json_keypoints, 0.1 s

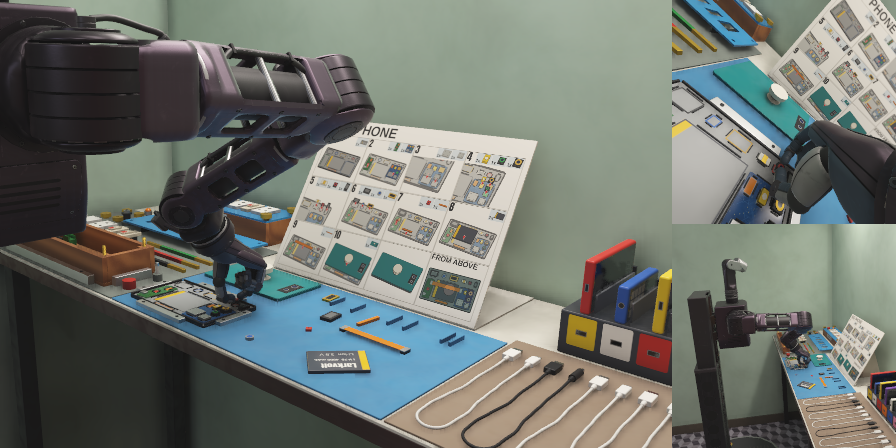R 427 58 8, 0 0 -100, 100 -6 0, 1, tips 15 29 91, 16 47 91, 6 38 54, -9 35 48, -18 35 44. Base. Camera -247 -711 387, 74 63 -24, 65 -76 3
{"arm": {"points": [426.9, 58.5, 127.7, 416.2, 58.7, 7.7, 437.1, 57.5, 7.6], "thumb": [14.9, 29.1, 90.6], "index": [15.8, 47.4, 91.5], "middle": [5.6, 37.7, 54.3], "ring": [-8.5, 35.2, 48.3], "little": [-18.1, 35.0, 43.9]}, "base": [0.0, 0.0, 0.000]}

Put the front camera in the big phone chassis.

{"arm": {"points": [426.5, 58.2, 125.4, 416.3, 58.4, 5.4, 436.3, 57.3, 5.4], "thumb": [15.7, 33.7, 88.2], "index": [16.4, 43.5, 89.5], "middle": [5.6, 37.8, 54.2], "ring": [-8.6, 35.3, 48.1], "little": [-17.9, 35.0, 44.0]}, "base": [0.0, 0.0, 0.001]}
